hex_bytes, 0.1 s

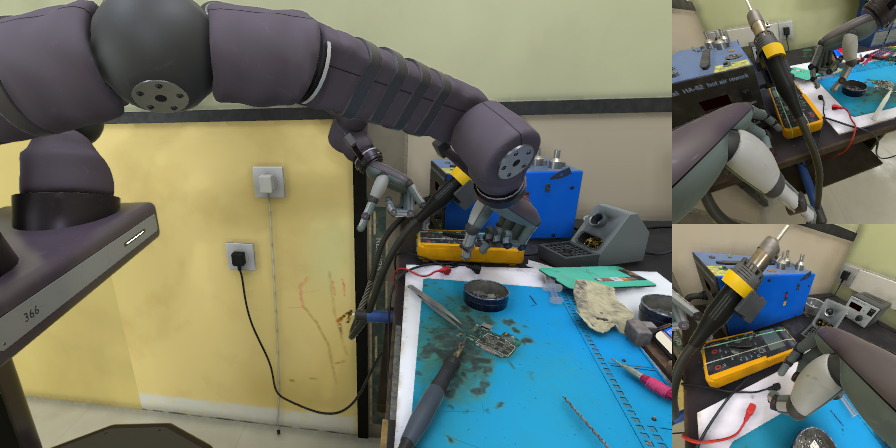R 228 260 620, -20 91 36, 86 -1 51, 12, tips 15 22 139, 15 63 140, 7 35 80, -9 32 70, -22 32 63. L 111 275 792, -8 87 -48, -99 0 16, 82, tips 15 25 137, 14 -110 140, 7 -35 80, -9 -32 70, -22 -31 62. Camera 477, -1 32 95, 100 3 0

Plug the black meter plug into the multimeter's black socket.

801800800800800800E4E80080080080080080080080080080080080080080080081880C800800800800486800800800800800800800800800800800800800800800
